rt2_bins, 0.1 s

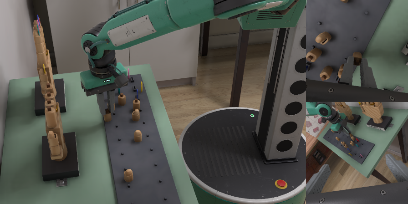R 457 8 261, 31 77 -55, 75 -56 -36, 110. L 555 385 40, 0 0 -100, 94 33 0, 14. Base. Camera 515 1314 787, -7 -78 -62, -100 9 0

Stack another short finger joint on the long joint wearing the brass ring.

0 128 128 128 128 128 128 0 128 128 128 128 128 128 255 128 128 128
